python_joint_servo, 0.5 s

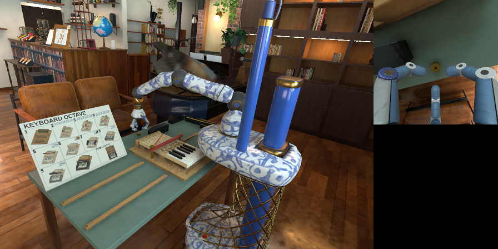R joints -20 70 -12 52 13 59 -34, 664 154 49, 0 -1 -100, 74 68 0, 42, tips 0 -29 133, 25 15 132, -25 14 133. Torso joints 575. Base. Camera -363 1015 650, 54 -75 -38, -79 -61 8
arm.servo_j([-0.347, 1.222, -0.216, 0.910, 0.223, 1.028, -0.588])
arm.gripper.move(0.042)
arm.move_thumb(0.000, -0.029, 0.133)
arm.move_index(0.025, 0.015, 0.132)
arm.move_middle(-0.025, 0.014, 0.133)
torso.move(0.575)
base.move(0.000, 0.000, 0.000)

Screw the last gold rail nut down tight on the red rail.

arm.servo_j([-0.343, 1.249, -0.215, 0.882, 0.224, 1.026, -0.583])
arm.move_thumb(0.000, -0.029, 0.132)
arm.move_index(0.026, 0.015, 0.132)
